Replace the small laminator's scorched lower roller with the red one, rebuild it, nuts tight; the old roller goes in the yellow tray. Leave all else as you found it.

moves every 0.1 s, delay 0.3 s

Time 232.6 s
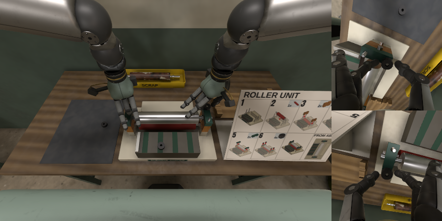C555 R544609325500600500408500460035t500473645i523596635m500525646r477596635e605508292 L468608325500600499461500592036t500528645i523404635m500474647r477402633e404508296 E500555

R501499498500471500500t500504500m500495500 L501499499500471500500t500495500m500505500
R500500499500489500500t500500501m500499500 L500499499500489500500t500498499m500503499
Rt500505499i500499501m500492498r500499501 Lt500491497i500499499m500513495r500504503
R500499499t500513496i500496503m500481493r500496503 Lt500485495i500502501m500523491r500506505
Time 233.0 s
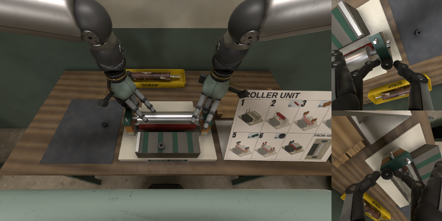C555 R544609325500600500457500410029t500476645i523603629m500522646r477603629e604506290 L468608325500600500410500544028t500524645i523401632m500478647r477398629e403511297 E500555

Rt500520492i500493506m500471487r500493506 Lt500482493i500505504m500527488r500506505
Rt500517493m500474488 L500499499t500482493i500505504m500527488r500506505
Rt500516494i500494505m500476490r500494505 Lt500485494i500504503m500523490r500506505
Rt500514495i500494505m500478491r500494505 Lt500491498i500504502m500514496r500507505
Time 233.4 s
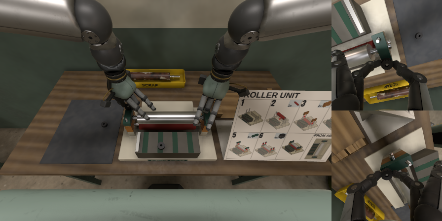C555 R544609325500600500460500408022t500479644i523600631m500519646r477600631e604505290 L468608325500600500408500540022t500521644i523404635m500482646r477401632e403511297 E500555

Rt500513496i500493505m500480492r500493505 Lt500494499i500503502m500509498r500507504
Rt500512496m500481493 Lt500495499i500502501r500507504
Rt500511496m500482493 Li500504503m500508497r500507504
Ri500497502m500483494r500497502 Lt500496499i500503502m500507498r500507504
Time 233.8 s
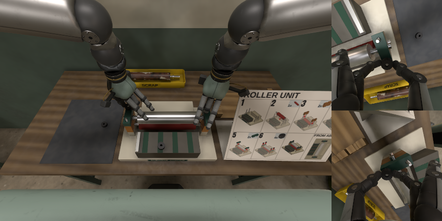C555 R544609325500600500460500408021t500480644i523593637m500519646r477593637e604506290 L468608325500600500408500540022t500521644i523411640m500482646r477408638e403511297 E500555

R500498500501512500500t500510497i500497502m500484495r500497502 L500500499500512500500t500497499i500501500m500506498r500505503
R500498500500532500500t500509497m500485495 L500500499500532500500i500495496m500505498r500499500e503495499
R500499499500546500500t500508497 L500499499500546500500i500492495m500505499r500496498
R500499499500551499500m500486495e500505503 L500499499499551500500i500491494r500495497
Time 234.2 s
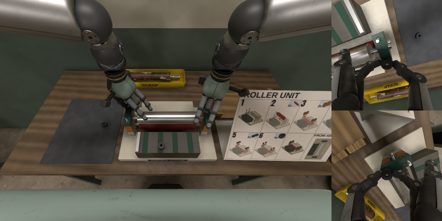C555 R544609325500600500458500409022t500480644i523589640m500519646r477589640e604506290 L468608325500600500409500542023t500522645i523413642m500481646r477417642e403511297 E500555

R500499500500552499500t500507498m500487496 L499500498499552500500t500495499m500507498r500498499
R500499500500551499500t500506498m500488496 L499500498500551500500t500495498i500497498m500508497r500502501e505493498
R500499500500552499500m500489496 L500499499500551500500t500494498i500500499m500509497r500504502
R501499500500551500500t500506498e501505503 L500499499500551500500t500493498i500501501
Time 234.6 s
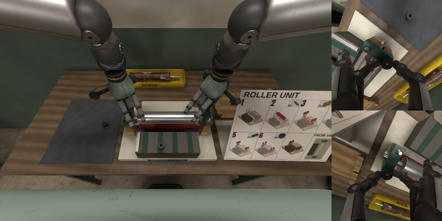C555 R544609325500600500410500456022t500480644i523587641m500519646r477587641e605508291 L468608325500600499456501590023t500522645i523410639m500481646r477414641e404509296 E500555

R501499500500551500500 L500499499500551500500m500509497r500504502
R501499500501552499500m500490497 L500499499500552500500i500506503m500510497r500505502e505493497
R501499500500552499500t500503499m500495498 L500500499500552500500t500496499i500503502m500505499r500502501
R501499500500552500500t500501500m500500501e501506503 L500499499500552500500t500501500i500499499m500500501r500498499
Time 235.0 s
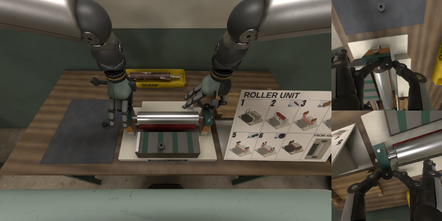C555 R544609325500600499405500531022t500479645i523587641m500519646r477587641e606511293 L467608325500600500532500595022t500521645i523409639m500482646r477417643e406506295 E500555

R501499501500540500500t500499500m500501500 L500499499500539500500m500499500
R501499500500520500500m500501500 L500500498500519500500t500501500
R500499499500494500500t500500499m500501499 L500500499500494500500t500501500m500499499
R499499499500468500500t500500499m500502500 L500499499500468500500t500502500e500503502
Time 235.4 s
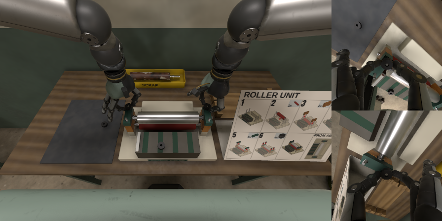C555 R544609325500600500452500588025t500478645i523587641m500520647r477587641e607513293 L468608325500600500588500547023t500522645i523412640m500481647r477418643e407503293 E500555

R499499499500453500500t500496500i500501499m500505500r500501499 L499499499501453500500t500505500i500499499m500495500r500498499
R500499498501448500500t500495500i500508494r500508494e495493498 L500499498501449500500t500504500i500494495m500494500r500490494
R500499498501449500500i500509494r500509494 L500500498500449500500t500503500i500491493m500495500r500487492
R500499498500448500500i500511492r500511492e496493498 L500499499500448500500i500490493r500487491e498507504
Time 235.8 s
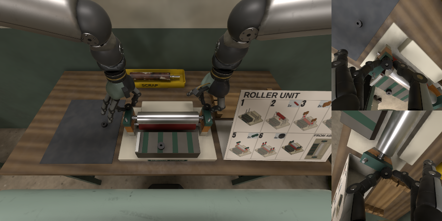C555 R544609326500600499435501576027t500477645i523587641m500521646r477587641e607513293 L467608325500600500575500566026t500524645i523410639m500480646r477417643e407503293 E500555

R500500499500449500500i500509493r500509493 L501499500500449500500t500501500r500489492
R500500499500448501500e495494499 L500500499500448500500i500496497r500493494
R500499499500449501500 L500500499501449500500i500498498r500495496
R500499498500448500500i500503497r500503497 L500499499501449500500e499506503
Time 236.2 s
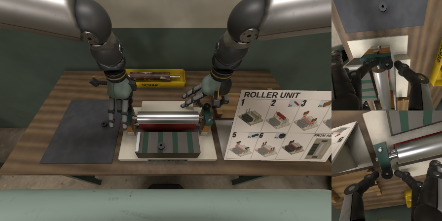C555 R544609325501600500400501508035t500473645i523597634m500525646r477597634e606510292 L468608325500600500508500600035t500527645i523400632m500474646r477404635e405506295 E500555

R500499498500449500500t500503500i500503497m500497500 L501499499500450500500t500496500m500503500
R500499498500449500500t500505500m500495500e495493498 L500499499500449500500t500495500m500504500
R500499499500461501500r500503497 L500500499500460500500t500495500m500504500
R500499499500481500500t500505500m500496500 L500499499501480500500t500496500m500504500
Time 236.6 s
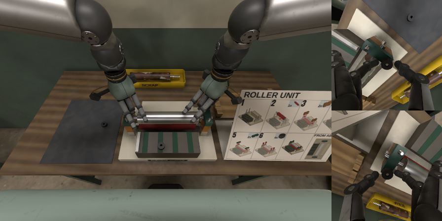C555 R544609325501600500424500435036t500472645i523600632m500526646r477600632e605507291 L468608325500600500436500577036t500527645i523400631m500474646r477399630e404509296 E500555

Rt500502499m500497499
Rt500507498i500501499m500487496r500501499 Lt500491497i500499499m500513496r500502501
Rt500514495i500498502m500477491r500499501 Lt500484494i500502501m500523491r500505504
Rt500518492i500495504m500470486r500496503 Lt500484494i500505504m500523491r500506505
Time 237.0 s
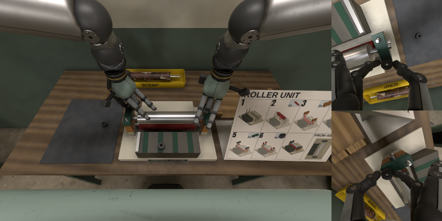C555 R544609325500600500460500408027t500477645i523600632m500522647r477599632e604505290 L468608325500600500408500540026t500522645i523401632m500479646r477398629e403511297 E500555

R500499500501503500500t500517493i500494505m500472487r500494504 L500499499500504500500i500506504m500520492r500506505
R500499500501521500500t500517493i500493505m500472487r500494505 L500499499500522500500t500487496i500504503m500517494r500506505e503495499
R500499500500541500500t500516494i500494504m500473488r500493504 L500499499499541500500t500489496i500502502m500515494r500507505
R500499500500551500500r500493504e502506504 L500499499499550500500t500490497m500514495r500507505
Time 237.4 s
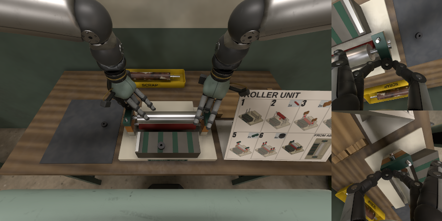C555 R544609325501600500459500409022t500480644i523596635m500519646r477596635e604505290 L468608325500600500409500541021t500520644i523406637m500482646r477402633e403511297 E500555

R500499500500552500500t500515495i500495503m500474489r500494504 L500499499500552500500t500491497i500500499m500513496r500506504
R500499500500551499500t500514495i500495503m500475490r500493504 L500499498500551500500t500492497i500501500m500512496r500506504e504493498
R500499500500553499500t500514495i500495503m500476490r500493504 L500499498500552500500t500492498i500503502m500511497r500504502
R500499500501551500500t500513496i500496502m500477491r500496502e501505502 L500499499500551500500t500493498i500507504m500509497
